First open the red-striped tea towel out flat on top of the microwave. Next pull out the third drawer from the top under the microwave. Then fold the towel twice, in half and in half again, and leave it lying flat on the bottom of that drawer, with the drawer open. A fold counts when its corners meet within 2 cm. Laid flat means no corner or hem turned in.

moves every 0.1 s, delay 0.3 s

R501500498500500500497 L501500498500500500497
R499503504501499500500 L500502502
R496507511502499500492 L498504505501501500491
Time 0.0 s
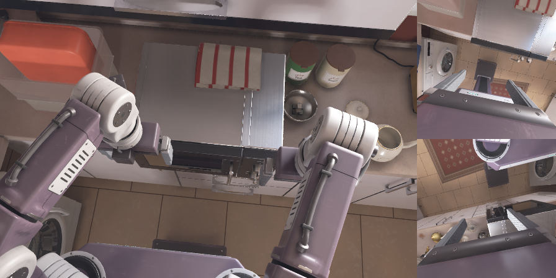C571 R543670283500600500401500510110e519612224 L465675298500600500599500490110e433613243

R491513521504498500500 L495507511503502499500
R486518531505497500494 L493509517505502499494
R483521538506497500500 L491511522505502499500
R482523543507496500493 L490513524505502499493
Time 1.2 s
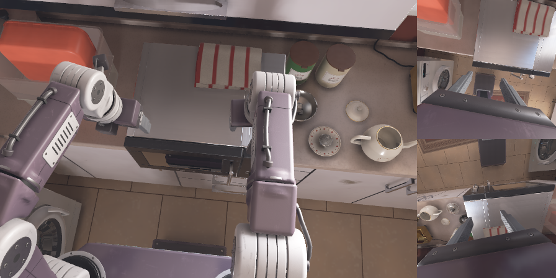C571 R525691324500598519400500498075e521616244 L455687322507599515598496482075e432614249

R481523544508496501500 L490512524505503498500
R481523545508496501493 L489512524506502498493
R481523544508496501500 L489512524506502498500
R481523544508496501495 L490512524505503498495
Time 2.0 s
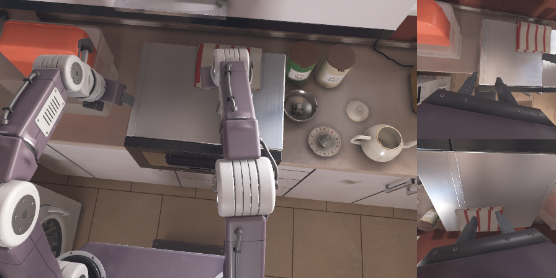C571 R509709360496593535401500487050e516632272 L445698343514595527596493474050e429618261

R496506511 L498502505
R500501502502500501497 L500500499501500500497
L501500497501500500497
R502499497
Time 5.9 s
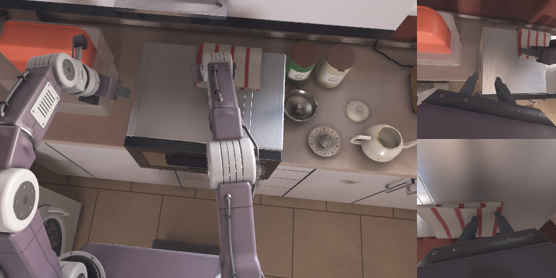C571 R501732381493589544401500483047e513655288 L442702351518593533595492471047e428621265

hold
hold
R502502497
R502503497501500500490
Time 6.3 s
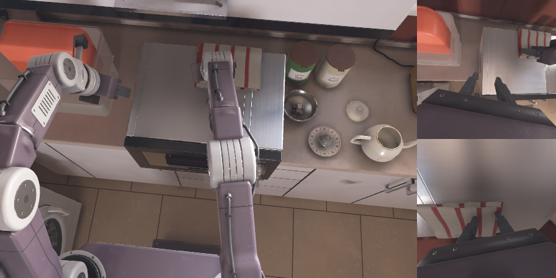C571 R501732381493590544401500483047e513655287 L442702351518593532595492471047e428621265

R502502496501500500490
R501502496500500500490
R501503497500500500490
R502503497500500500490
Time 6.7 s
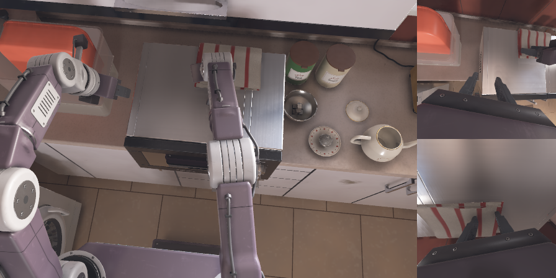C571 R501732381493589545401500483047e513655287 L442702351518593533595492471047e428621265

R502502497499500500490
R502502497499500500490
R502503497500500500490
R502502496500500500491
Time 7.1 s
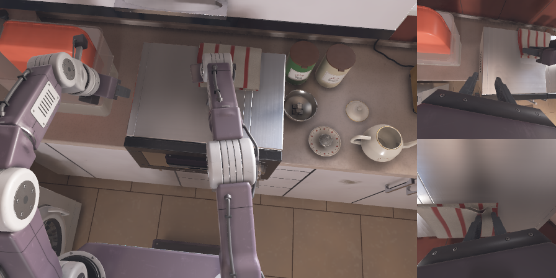C571 R501732381493589545401500483022e513655287 L442702351518593532595492471047e428621266

R502502496500500500494
R502503496500500500494
hold
hold
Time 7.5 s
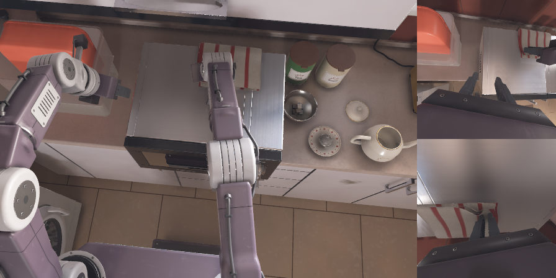C571 R501732381493589544401500483006e513655287 L442702351518593532595492471047e428621266

hold
hold
R502502496499500500490
hold
hold
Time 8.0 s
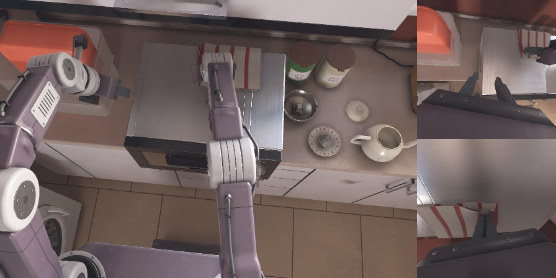C571 R501732381493589545401500483004e513655287 L442702351518593532595492471047e428621266

hold
hold
hold
hold
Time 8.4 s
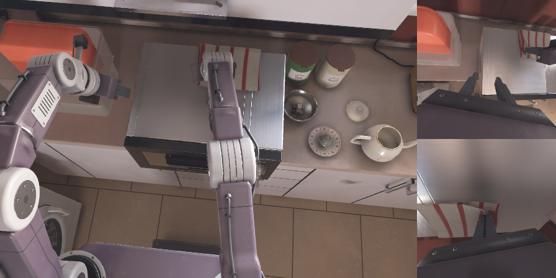C571 R501732381493589544401500483002e513655288 L442702351518593532595492471047e428621266

hold
hold
hold
hold
R506494496501499503500 L510502505500501502500
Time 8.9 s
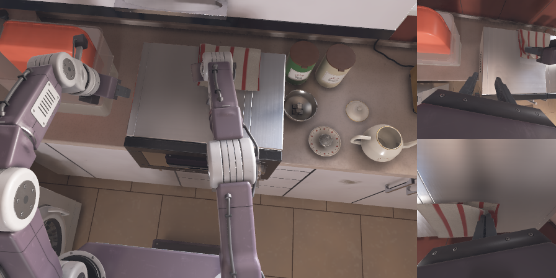C571 R501732381493589544401500483002e513655288 L442702351518593532595492471047e428621265

R511485496502499507500 L519503512499502503500
R516476497502499510500 L528505517499502504500
R519474497503498512500 L533507519500502504500
R520479497503499512500 L538509518501503503500
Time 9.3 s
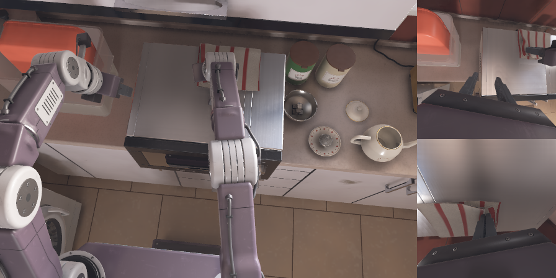C571 R502731381490589545402498483002e514654287 L444702353517593532595493470047e428621267

R520486497503499512500 L540509515503503501500
R520491497503499511500 L541511513505503499500
R521493497503500511500 L543511512506503498500
R522495498503500510500 L544511512506503498500
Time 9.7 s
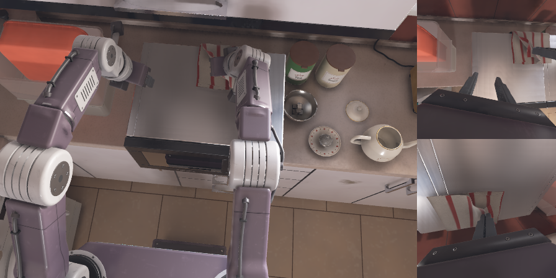C571 R509722381477585548403484481002e522649284 L456705361513594531594498467047e435628276

R522496499503500510500 L544512512506503498500
R522496499503500510500 L544512513506503498500
R521496498504499510500 L544512513505503498500
R520496498504499510500 L542511511505503498500
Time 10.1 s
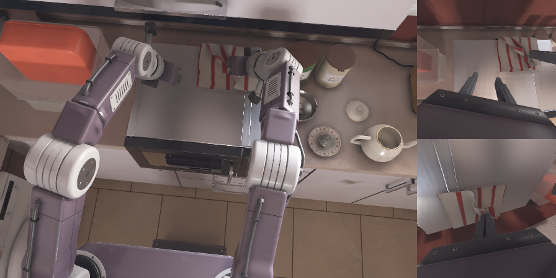C571 R518719382464578551407470480002e531650284 L474710367516592536593499463047e443635281

R519496498504499509500 L539510510505503498500
R515497497503499507500 L531508508505503498500
R510498496502500505500 L522506505
R505499496501500503500 L511503501502501499500
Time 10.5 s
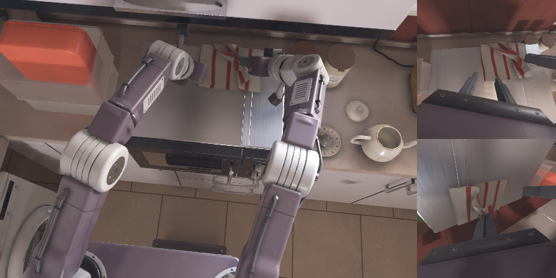C571 R528717383451568555413456477002e540655284 L494716374519589542591500458047e452645286

hold
hold
hold
hold
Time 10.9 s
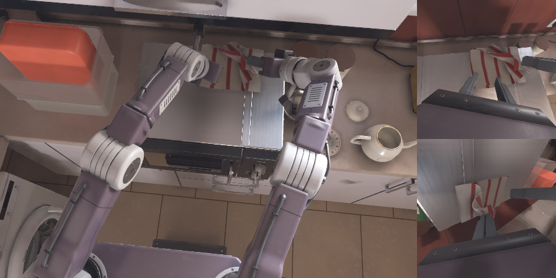C571 R532716383447563556416452475002e544659284 L502718377522587545590500456047e457653288

hold
L503507500502500499500
L505515503503499498500
L506522504504499498500
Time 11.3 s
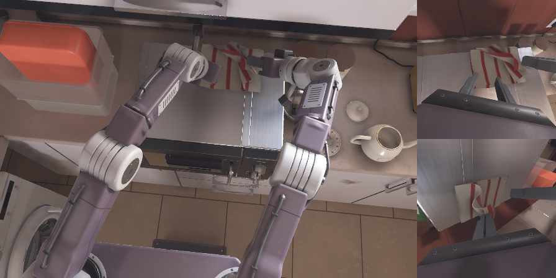C571 R531716383447563556416452475002e545660284 L502718376522587545590500456047e457653288

L507525505504500498500
L505522503
L502516499
L500508497501500500500
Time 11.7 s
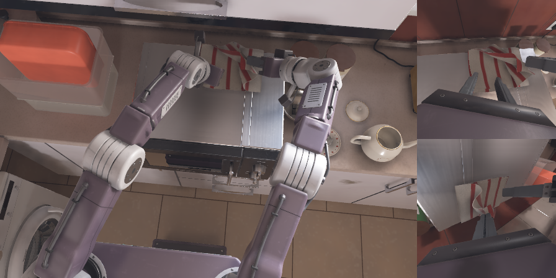C571 R531716383447563556416452475002e545660284 L504725379524584549590500457047e458655289

hold
hold
hold
hold
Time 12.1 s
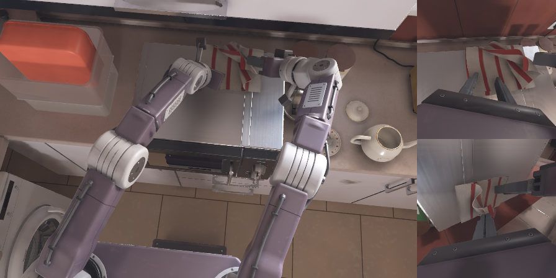C571 R531716383447563556416452475002e544660284 L505731380524583550590500456047e459658290

hold
hold
L500500496
hold
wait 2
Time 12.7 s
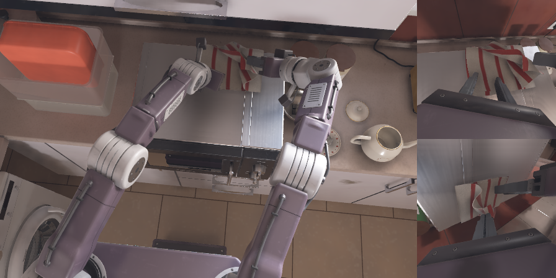C571 R531716383447563556416452475002e545660284 L505731380525583550590500456047e459658290

L500502497
L500504497
L500505497
L500506496
L500506496
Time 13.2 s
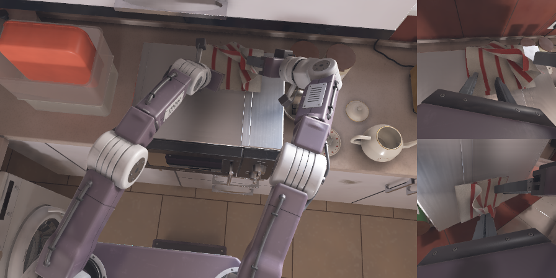C571 R531716383447563556416452475002e545660284 L505731380525583550590500456047e459658290

L500500497
hold
L500500497
hold
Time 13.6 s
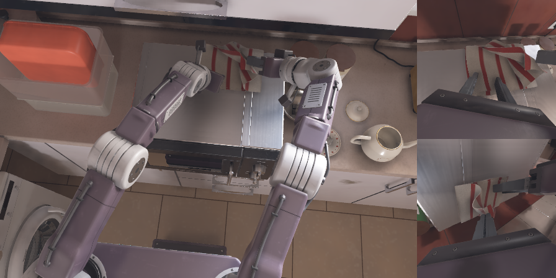C571 R531716383447563556416452475002e545660284 L505732380525583551590500456047e459659290

hold
hold
hold
L500501497
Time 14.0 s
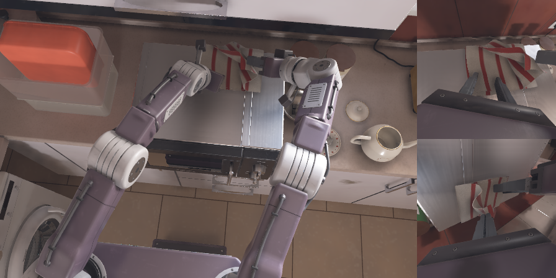C571 R531716383447563556416452475002e545660284 L505732380525583550590500456047e459658290

L500502497500500500490
L500502497500500501490
L500502497500500501490
L501502497500500500490
L500502497499500500490
L500502497499500500490
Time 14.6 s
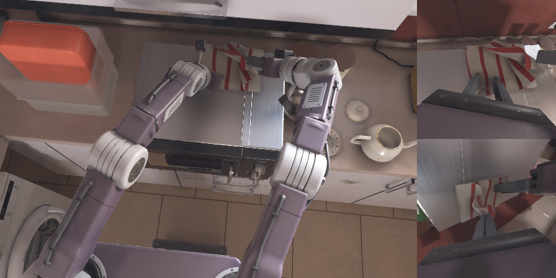C571 R531716383447563556416452475002e545660284 L505732380524583550590500456038e459659290

L500502496500500500490
L500502496500500500491
L500502496500500501491
L500502497500500501495
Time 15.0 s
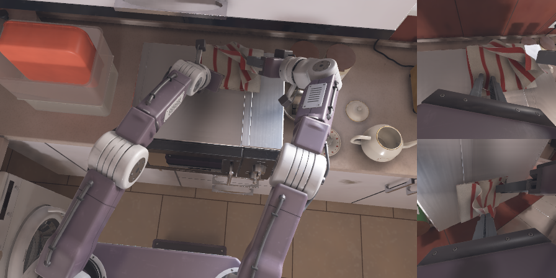C571 R531716383447563556416452475002e545660284 L505732380524583550590500456019e459659290

hold
L500502497500500500495
hold
hold
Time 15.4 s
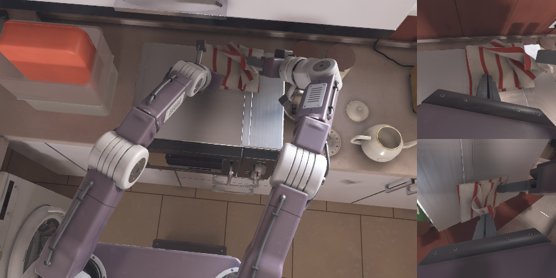C571 R531716383447563556416452475002e545660284 L505732380524583550590500456002e459659290

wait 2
R500500495 L499502496
R498500489 L497502489499499501500
R496501482 L494502480498499501500
R494501477 L491502473497499501500
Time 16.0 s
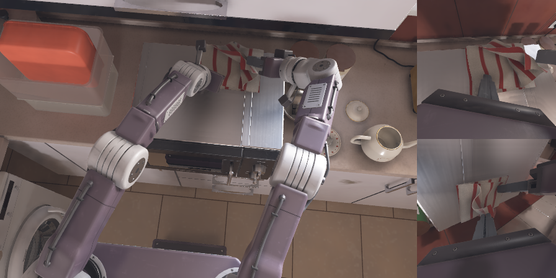C571 R531716383447563556416452475002e545660284 L505732380525583550590500456000e459659290

R494501475500500500500 L490502470497500502500
R494501475 L490502471497500502500
R494502477 L491502473497500502500
R495502479 L492501474496500502500
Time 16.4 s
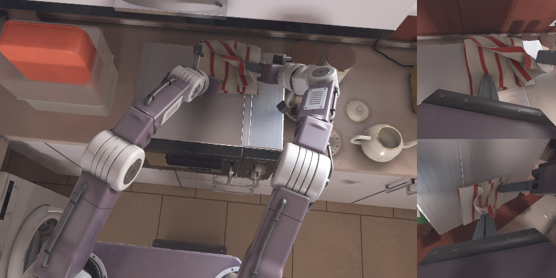C571 R530716378447563557416452475002e543652281 L503733374524584549590500457000e458651287

R496501481 L494498475495500502520
R499501487 L496489479493500504500
L497480485491500505540
L498478489490500504528
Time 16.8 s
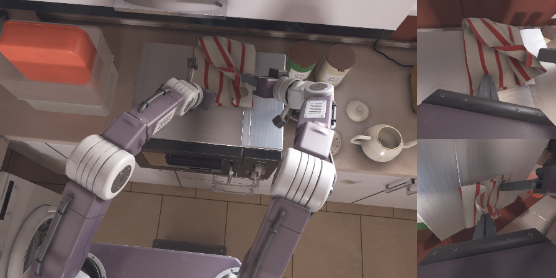C571 R527717369447563557416452475002e542643276 L499733365522586546590500457000e456643282

L499482492492500503500
L500489495496500502500
hold
hold
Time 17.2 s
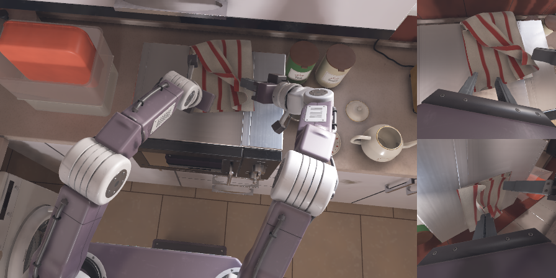C571 R526717366447563557416452475002e542641275 L496726357517592535590500457048e455640280

hold
hold
hold
R500500499 L501501499
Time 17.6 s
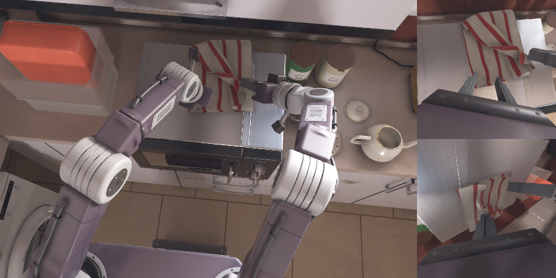C571 R526717366447563557416452475002e542641275 L496723356516593532590500457048e455640280

hold
hold
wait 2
L503502500500496501500
L505505502500493501500
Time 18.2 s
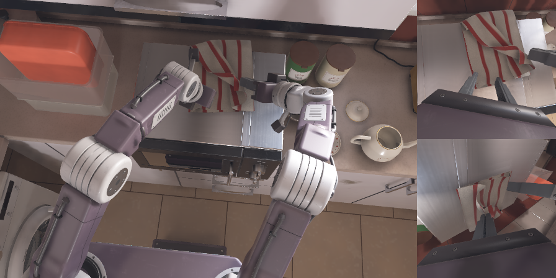C571 R526717366447563557416452475002e541641275 L496724357516594532590500457048e455640281

L508509504501490500500
L509512504501488500500
L507514502500491500500
L503515500
L501510499
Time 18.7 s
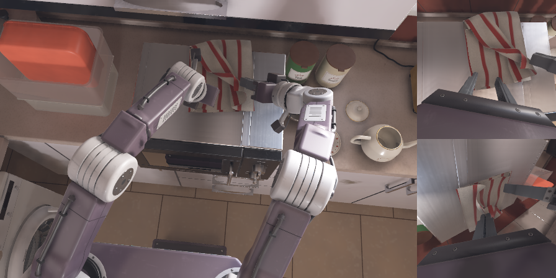C571 R526717366447563557416452475002e541641275 L498726358512594533594500465048e458644282

hold
hold
hold
hold
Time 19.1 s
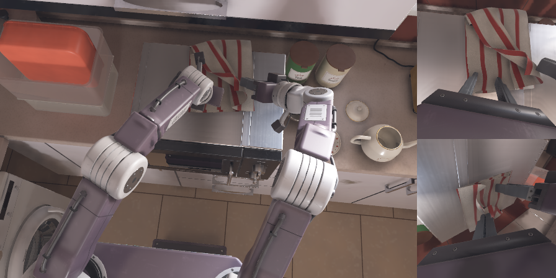C571 R526717366447563557416452475002e541641275 L500731360509594534596500473048e460648283

hold
hold
L500502497
L500504497501500500500
L501505498
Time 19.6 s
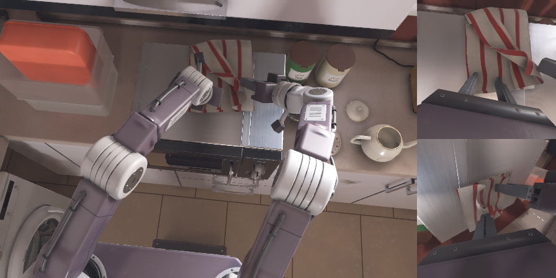C571 R526717366447563557416452475002e541641275 L499731360510594534596500473048e460648283

L501505498
L501506498
L501500498
hold
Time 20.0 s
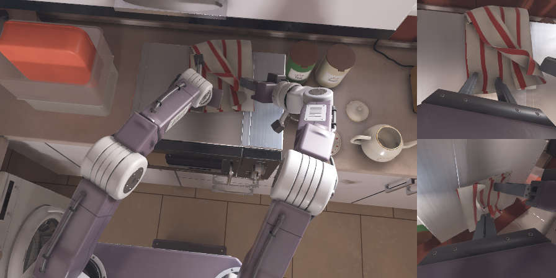C571 R526717366447563557416452475002e541641275 L499733360510593535596500473048e460648283

hold
hold
L500500497
hold
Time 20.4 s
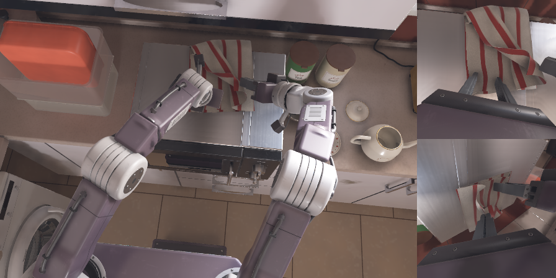C571 R526717366447563557416452475002e541641275 L500733360510593535596500473048e460649284

hold
L500502498
L500503497500500500490
L500503497500500500490
L500503498500500500490
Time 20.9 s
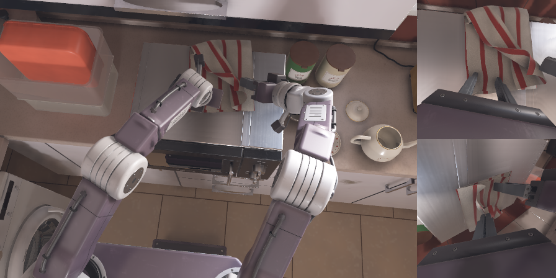C571 R526717366447563557416452475002e541641275 L499733360510593535596500473048e460649284

L501502498500500501490
L501503498500499501490
L501503498500500500490
L501502498500500500490
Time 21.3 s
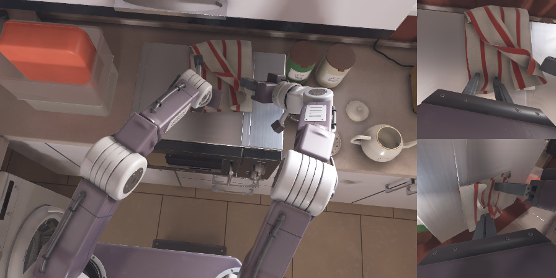C571 R526717366447563557416452475002e541641275 L499733360510593535596500473039e460648283

L500502498500500500490
L500503498500500500490
L500502497500500500495
L500502497500500500495
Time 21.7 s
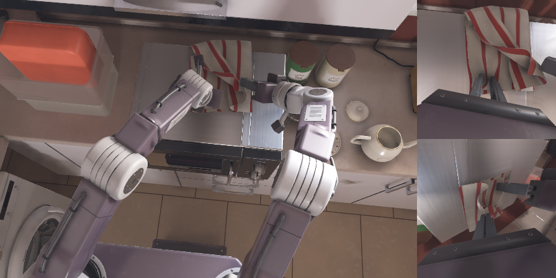C571 R526717366447563557416452475002e541641275 L499733360510593535596500473020e460649283

L501503498
hold
hold
L501503498500500501490
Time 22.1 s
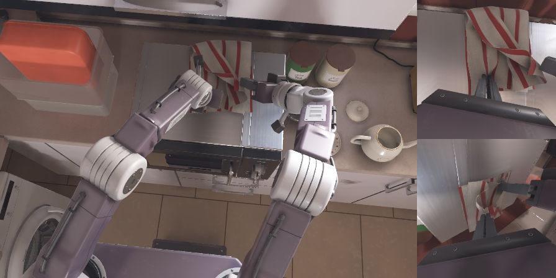C571 R526717366447563557416452475002e541641275 L499733360510593535596500473006e460648283

hold
hold
hold
hold
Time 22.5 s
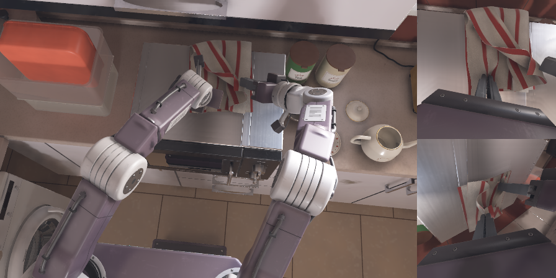C571 R526717366447563557416452475002e541641275 L499733360510593535596500473005e460648283

R505500498500500500521 L500497498499500500500
R509499497500500500533 L499491498
R511496495499501502500 L499487498499501500500
R512494493497503505500 L499485498
R515491489493505508500 L499483498500503501500
R518488487490506511500 L498481499501504501500
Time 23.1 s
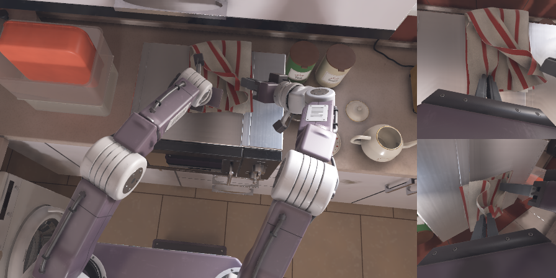C571 R527717366447563557416452475006e542641275 L499732360510593535596500473005e460648283

R520486486489507512500 L497480500500505501500
R520486485489507513500 L498479500500505501500
R519487485488508513500 L499479499501505500500
R518489483488508513500 L499480499501505500500
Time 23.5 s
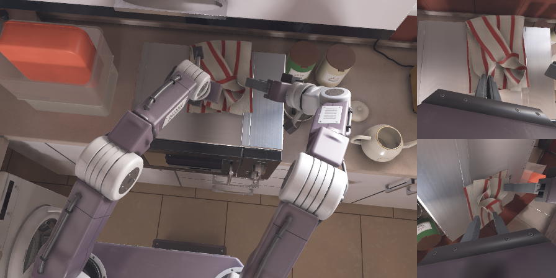C571 R533714363445563555419443484035e546642273 L499725360510594534595501470005e459645282

R516491481488508513500 L498481499501504501500
R513493480487508512500 L498481498502504501500
R512494480487508512500 L499481497503504501500
R511495479487508512500 L499482497503503500500
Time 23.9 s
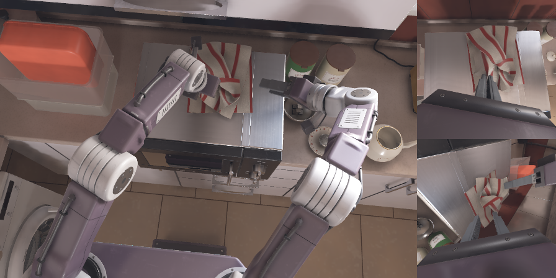C571 R541708358439561551431428504035e551643271 L497716361512593534593501463005e457643282

R510496479487507512500 L500481498503503500500
R510496479487507511500 L500481498502503501500
R511496479486508511500 L500482498502503501500
R510496479486508511500 L499483498503504501500
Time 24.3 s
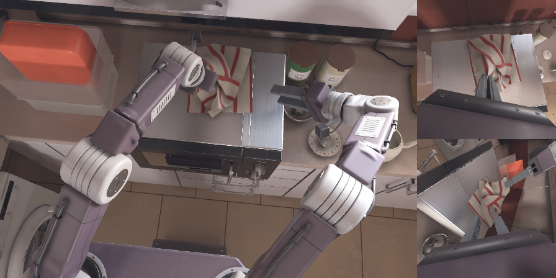C571 R547705349434558547449419529035e556643268 L497707361514592536590503457005e455640280

R510496480487507511500 L499483497503503501500
R509497481488506509500 L500484497503503501500
R507498485491504507500 L500488497
R505498490494503505500 L500492498501501500500
